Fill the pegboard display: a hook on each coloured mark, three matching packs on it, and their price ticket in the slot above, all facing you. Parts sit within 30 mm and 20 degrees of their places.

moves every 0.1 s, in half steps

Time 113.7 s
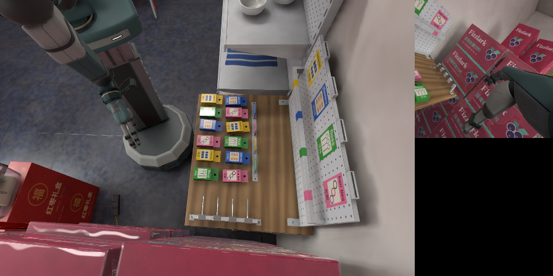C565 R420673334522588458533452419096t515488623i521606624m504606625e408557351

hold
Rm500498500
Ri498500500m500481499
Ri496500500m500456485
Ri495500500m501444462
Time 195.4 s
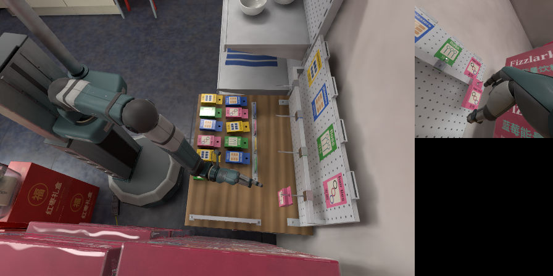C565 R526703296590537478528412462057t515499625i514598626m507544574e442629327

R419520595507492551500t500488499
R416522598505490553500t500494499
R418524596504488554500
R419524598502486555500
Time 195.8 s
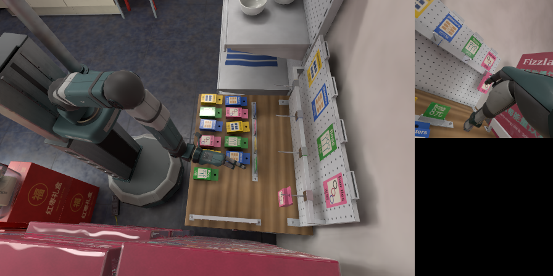C565 R510708313575565484556426462067t515491624i516602625m507544574e438609335

R419524598502484555500
R419524598502482555500
R422526598502478555500
R423528597500476555500
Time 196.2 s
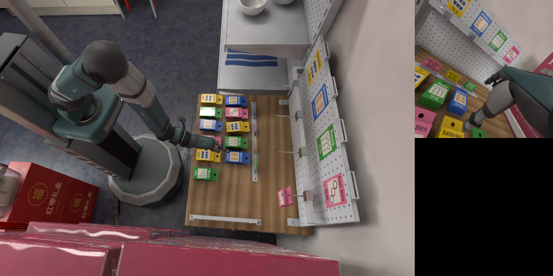C565 R491715335543590494586457472067t515491624i516602625m507544574e431594344

R429532594500474555500
R449538578500476552500
R474546560498478548500
R493544539499482540500
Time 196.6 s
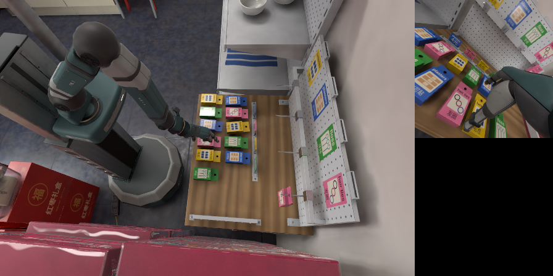C565 R481722347514599497598486486067t515491624i516602625m507544574e427588352

R502534526499488528500
R502518514500494514500
hold
hold
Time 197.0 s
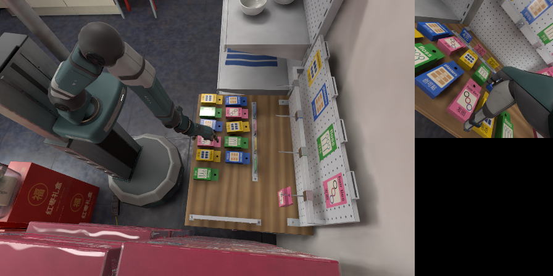C565 R480727351501600497600498491067t515491624i516602625m507544574e429589354

R501500501
Rt500504500i500497500
R499520499499498501500t500506500i500495500
R494542497t500506500
R494550497t500505500
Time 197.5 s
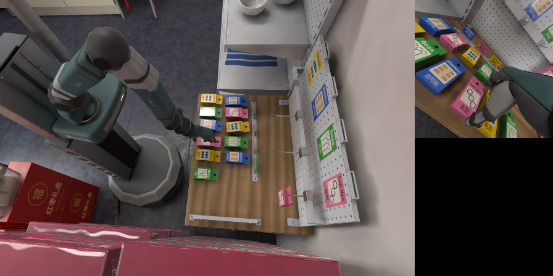C565 R480732351501600496600499492057t515497624i516593627m507544574e432592354

R496542498499498499500t500506500
R497528500t500506500
R500516500500500500500t500506500i500509498
R500508500t500503501i500505499
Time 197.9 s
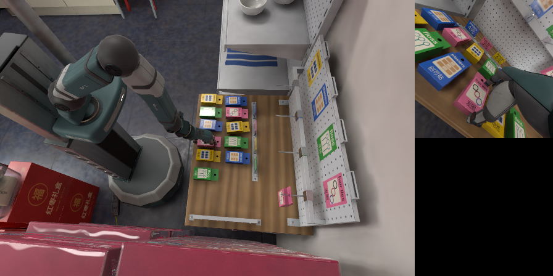C565 R480737351501600496600499493054t515501624i516595627m507544574e436598353

Rt500506501i500498500m500500497
R500502500t500506501i500496501
Rm500500497
Rt500506500i500497501m500500497
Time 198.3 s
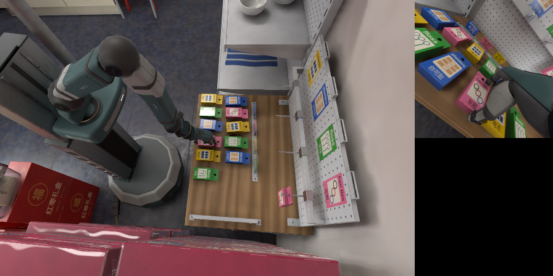C565 R479738351501600496600499493052t515504625i515597626m507544571e436598353

Ri500496501m500500497
Rm500500497
Rm500500497
R501482499
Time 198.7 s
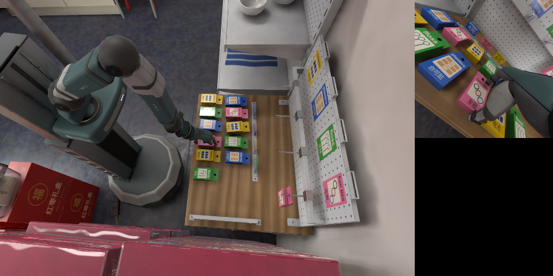C565 R479738351501600496600499493051t515505625i515597626m507544567e436598353

R502456496m500500497
R519436474500508486500
R539432445501518469500
R559440417501526455500
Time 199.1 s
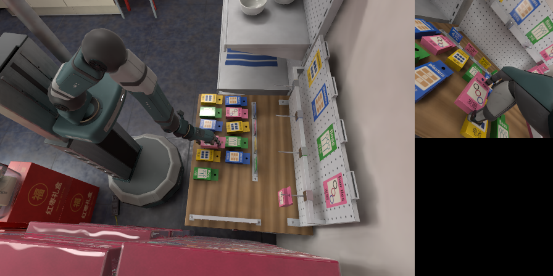C565 R484727345511599496598489487051t515505625i515597626m507544565e430591351

R570450402502530449500
R575456396500528445500
R577458395499526441500
R576460393498524439500
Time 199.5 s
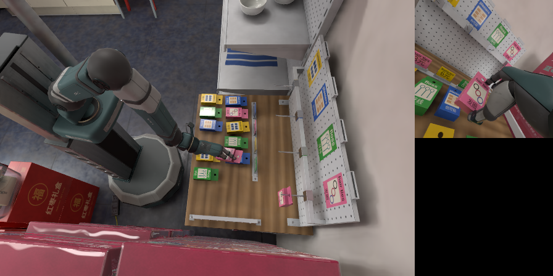C565 R502715323550586490580450466051t515505625i515597626m507544565e433597341

R576460393496520440500
R577462395495518442500
R577462395495516442500
R578462394493512440500
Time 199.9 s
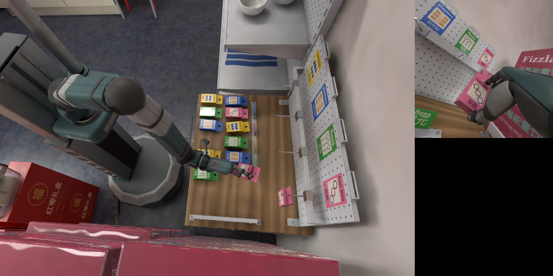C565 R517707304575563481553425460051t515505625i515597626m507544565e438611332

R580462395492510439500
R575472410492506442500
R566484430490502446500
R549494456490498454500
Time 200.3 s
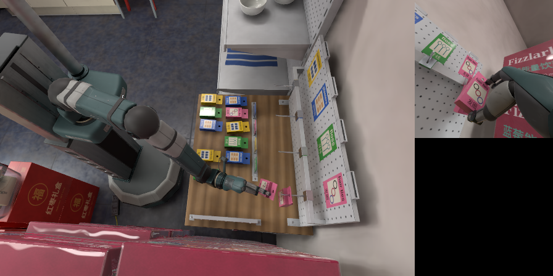C565 R534700286593528475518409463051t515505625i515597626m507544565e441634324

R533498474493498466500
R516500488496498481500
hold
hold
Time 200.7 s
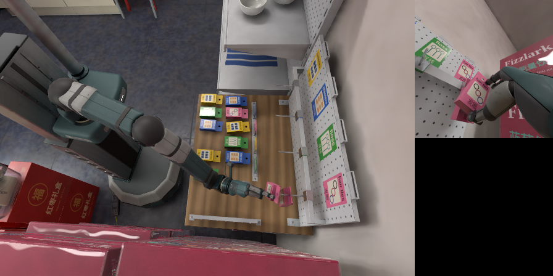C565 R538699282596513476504406466051t515505625i515597626m507544565e442646323

hold
R509506497496500498500
R517510498493502498500
R520510498
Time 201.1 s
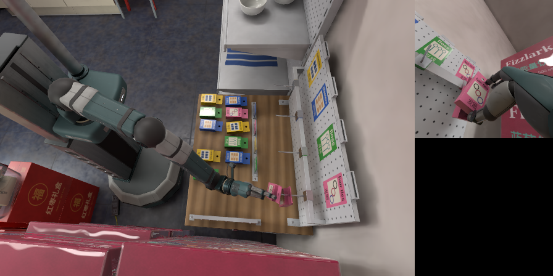C565 R541700282596511475503405469051t515505625i515597626m507544565e442649324

R518506499
R518506499
R520508498500498500500
R523506498
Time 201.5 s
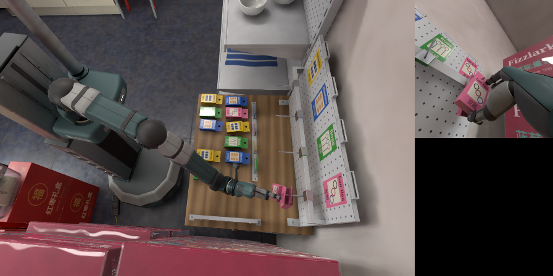C565 R545701282596511475503405469051t515505625i515597626m507544565e442654324

R526504498
R520502498
R513502499
hold
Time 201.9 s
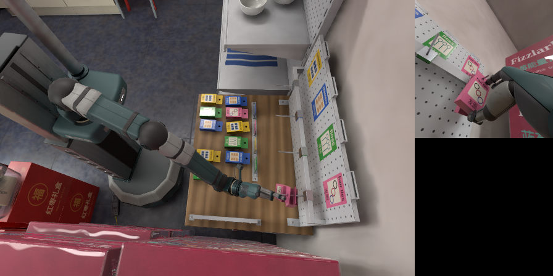C565 R548702281596511476503405469051t515505625i515597626m507544565e442659325

hold
hold
hold
Rt500502500i500498500
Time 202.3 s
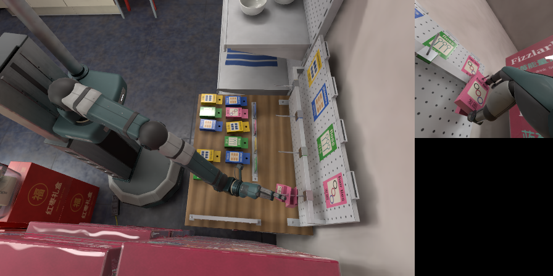C565 R548702281596511476503405469051t515505625i515597626m507544565e442659325

Rt500499500i499500500
Rt500498500i500502499
R501502499t500496500i500504499
Rt500488499i500505498m500500502
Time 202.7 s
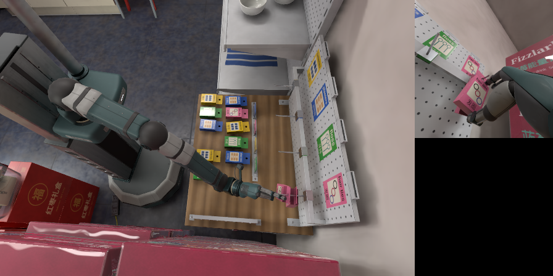C565 R548702281596511476503405469054t515502625i515598626m507544565e442659325

Rt500488499i500507498m500500505
Ri500506498m500500506
Rt500497500m500500506
Ri500501500m500500504
